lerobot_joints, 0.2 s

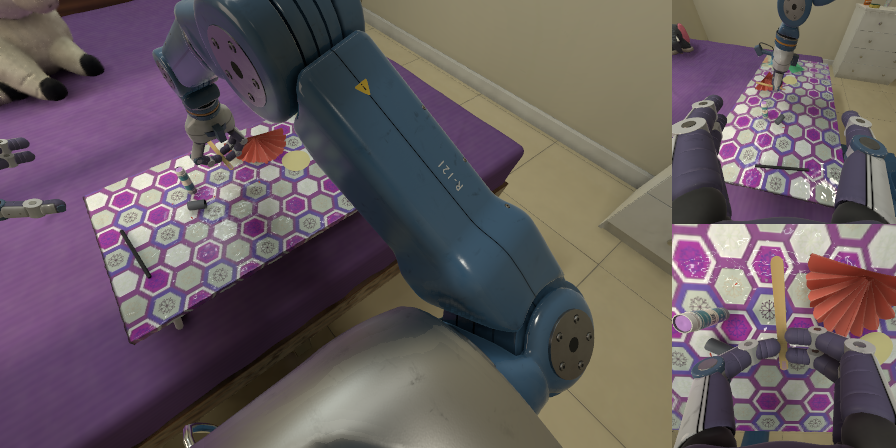R joints 131 -13 71 8 -49 90, 674 -123 249, 17 -1 -99, 10 -99 3, 4, tips 0 -12 130, 12 9 131, -12 9 131. L joints 143 20 87 56 -71 -30, 606 140 417, 14 -91 -38, -99 -16 1, 126, tips 0 75 145, 12 -74 147, -12 -74 147. Torso joints 504. Camera 131 -41 733, 43 -32 -84, -58 -81 1
{"right_j1.pos": 130.5, "right_j2.pos": -13.3, "right_j3.pos": 70.7, "right_j4.pos": 7.8, "right_j5.pos": -48.6, "right_j6.pos": 90.3, "right_grip.pos": 3, "right_thumb_x.pos": 0.0, "right_thumb_y.pos": -12.3, "right_thumb_z.pos": 129.9, "right_index_x.pos": 11.5, "right_index_y.pos": 8.9, "right_index_z.pos": 130.7, "right_middle_x.pos": -11.5, "right_middle_y.pos": 8.9, "right_middle_z.pos": 130.9, "left_j1.pos": 143.3, "left_j2.pos": 20.4, "left_j3.pos": 87.1, "left_j4.pos": 55.7, "left_j5.pos": -71.5, "left_j6.pos": -30.4, "left_grip.pos": 100, "left_thumb_x.pos": 0.0, "left_thumb_y.pos": 75.1, "left_thumb_z.pos": 145.4, "left_index_x.pos": 11.5, "left_index_y.pos": -74.1, "left_index_z.pos": 146.5, "left_middle_x.pos": -11.5, "left_middle_y.pos": -74.1, "left_middle_z.pos": 146.5, "t1.pos": 504.5}

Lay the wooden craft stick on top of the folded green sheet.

{"right_j1.pos": 137.1, "right_j2.pos": -12.7, "right_j3.pos": 80.9, "right_j4.pos": 8.6, "right_j5.pos": -38.4, "right_j6.pos": 93.4, "right_grip.pos": 0, "right_thumb_x.pos": 0.0, "right_thumb_y.pos": -8.4, "right_thumb_z.pos": 127.8, "right_index_x.pos": 11.5, "right_index_y.pos": 6.4, "right_index_z.pos": 129.2, "right_middle_x.pos": -11.5, "right_middle_y.pos": 6.0, "right_middle_z.pos": 129.6, "left_j1.pos": 143.3, "left_j2.pos": 20.4, "left_j3.pos": 87.2, "left_j4.pos": 55.7, "left_j5.pos": -71.4, "left_j6.pos": -30.5, "left_grip.pos": 100, "left_thumb_x.pos": 0.0, "left_thumb_y.pos": 75.1, "left_thumb_z.pos": 145.4, "left_index_x.pos": 11.5, "left_index_y.pos": -74.1, "left_index_z.pos": 146.5, "left_middle_x.pos": -11.5, "left_middle_y.pos": -74.1, "left_middle_z.pos": 146.5, "t1.pos": 504.4}
